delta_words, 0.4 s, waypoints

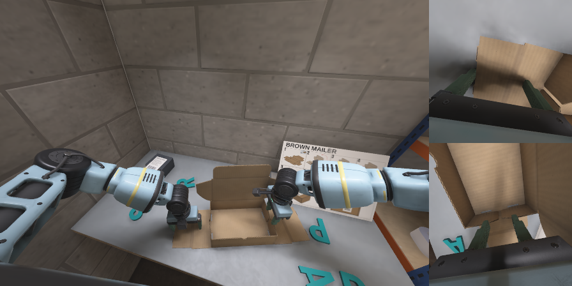R 234 580 307, -1 100 2, -5 -2 100, 48. L -117 646 289, 3 100 0, 100 -3 5, 102. Base. Camera 660, 0 58 81, 100 0 0

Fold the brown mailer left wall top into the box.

R right 1 down 12 near 4 tipnear 1 open 2 L right 5 up 12 away 1 tipright 5 close 1 B500500500
